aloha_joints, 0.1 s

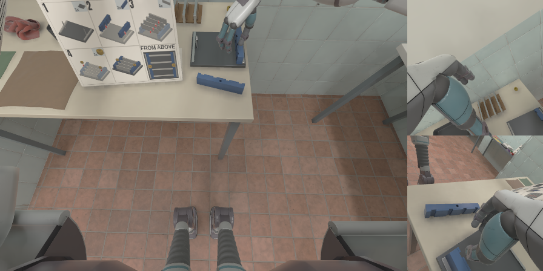R joints 110 38 -94 80 125 -78 -86, 728 -120 110, -1 0 -100, -53 85 0, 42, tips 21 26 153, 30 89 154, 6 89 154. L joints 122 10 -46 67 45 -108 38, 864 0 587, 0 0 -100, -100 0 0, 119, tips 22 14 152, 30 -130 154, 6 -130 154. Torso joints 462. Base. Head 0 69. Camera 181 0 554, 36 0 -93, 0 -100 0
[2.126, 0.167, -0.797, 1.176, 0.792, -1.886, 0.666, 1.00, 0.022, 0.014, 0.152, 0.030, -0.130, 0.154, 0.006, -0.130, 0.154, 1.923, 0.660, -1.637, 1.401, 2.178, -1.364, -1.496, 0.36, 0.021, 0.026, 0.153, 0.030, 0.089, 0.154, 0.006, 0.089, 0.154, 0.462, 0.000, 0.000, 0.000, -0.001, 1.200]

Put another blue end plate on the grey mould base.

[2.130, 0.167, -0.797, 1.175, 0.792, -1.887, 0.665, 1.00, 0.022, 0.014, 0.152, 0.030, -0.130, 0.154, 0.006, -0.130, 0.154, 1.927, 0.644, -1.642, 1.443, 2.178, -1.430, -1.580, 0.36, 0.021, 0.026, 0.152, 0.030, 0.089, 0.154, 0.006, 0.089, 0.154, 0.461, 0.000, 0.000, 0.000, -0.001, 1.200]
